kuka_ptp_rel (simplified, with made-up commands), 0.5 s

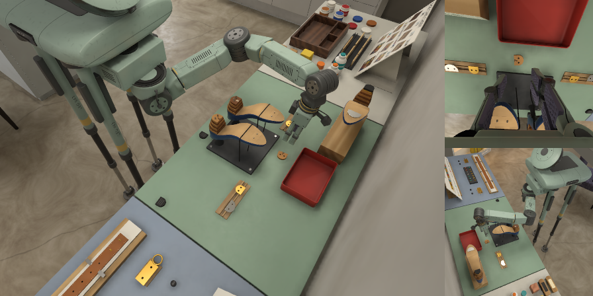R joints -66 107 82 86 69 105 -29, 705 193 957, -13 -2 -99, 10 -99 1, 47. Torso joints 606. Base. Camera 856 -452 1732, -34 47 -82, 82 58 0

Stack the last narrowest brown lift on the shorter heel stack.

PTP_REL {A1 -0.34, A2 -5.85, A3 6.36, A4 4.09, A5 4.35, A6 -5.39, A7 -3.09}
